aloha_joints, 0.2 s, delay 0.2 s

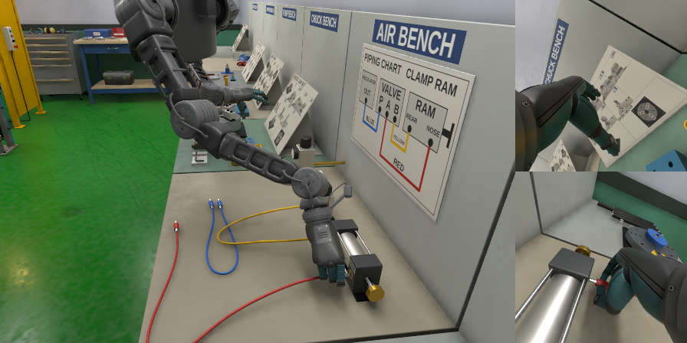R joints 32 14 3 46 -20 -52 75, 660 -477 882, 22 8 -97, 36 -93 0, 1, tips 17 34 106, 19 57 108, 7 44 63, -10 42 56. L joints -53 24 -41 132 84 92 -102, 171 260 1023, 25 65 -71, -75 -34 -57, 96, tips 15 12 123, 21 -106 124, 4 -106 125, -13 -107 122. Torso joints 535. Base. Camera 710 -1111 1445, -32 84 -44, 93 36 1
[-0.929, 0.414, -0.708, 2.305, 1.460, 1.604, -1.788, 1.00, 0.015, 0.012, 0.123, 0.021, -0.106, 0.124, 0.004, -0.106, 0.125, -0.013, -0.107, 0.122, 0.561, 0.242, 0.048, 0.811, -0.357, -0.916, 1.306, 0.01, 0.017, 0.034, 0.106, 0.019, 0.057, 0.108, 0.007, 0.044, 0.063, -0.010, 0.042, 0.056, 0.535, 0.000, 0.000, 0.000]

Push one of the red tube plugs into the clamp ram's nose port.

[-0.929, 0.414, -0.709, 2.305, 1.459, 1.604, -1.787, 1.00, 0.015, 0.012, 0.123, 0.021, -0.106, 0.124, 0.004, -0.106, 0.125, -0.013, -0.107, 0.122, 0.511, 0.247, 0.072, 0.878, -0.301, -0.859, 1.280, 0.00, 0.021, 0.055, 0.092, 0.024, 0.034, 0.091, 0.007, 0.044, 0.063, -0.010, 0.042, 0.056, 0.535, 0.000, 0.000, 0.000]
